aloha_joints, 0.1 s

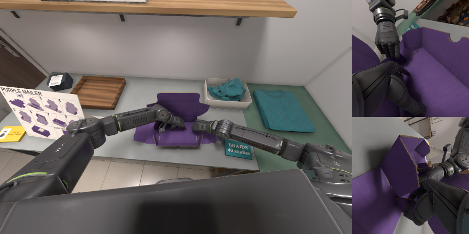R joints 21 57 -62 111 34 -23 -35, 440 -166 37, 59 -6 -80, 11 99 0, 0, tips 14 31 90, 16 43 91, 5 38 52, -9 35 47, -18 35 43. L joints 55 18 -91 77 83 -41 -41, 441 -54 13, 0 0 -100, 3 100 0, 53, tips 14 4 103, 13 -85 105, 5 -37 63, -8 -34 56, -18 -33 50. Torso joints 806. Base. Head -6 57. Camera 120 -7 663, 54 -5 -84, -10 -100 0
[0.959, 0.314, -1.588, 1.348, 1.451, -0.715, -0.715, 0.65, 0.014, 0.004, 0.103, 0.013, -0.085, 0.105, 0.005, -0.037, 0.063, -0.008, -0.034, 0.056, -0.018, -0.033, 0.050, 0.371, 0.990, -1.083, 1.932, 0.585, -0.399, -0.619, 0.00, 0.014, 0.031, 0.090, 0.016, 0.043, 0.091, 0.005, 0.038, 0.052, -0.009, 0.035, 0.047, -0.018, 0.035, 0.043, 0.806, 0.000, 0.000, 0.000, -0.098, 1.002]

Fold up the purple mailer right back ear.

[0.983, 0.356, -1.596, 1.422, 1.422, -0.737, -0.658, 0.57, 0.017, 0.004, 0.103, 0.015, -0.074, 0.107, 0.005, -0.037, 0.063, -0.008, -0.034, 0.056, -0.018, -0.033, 0.049, 0.355, 0.989, -1.075, 1.929, 0.565, -0.388, -0.615, 0.00, 0.016, 0.043, 0.083, 0.019, 0.031, 0.082, 0.005, 0.038, 0.052, -0.009, 0.035, 0.047, -0.018, 0.035, 0.043, 0.806, 0.000, 0.000, 0.000, -0.098, 1.001]
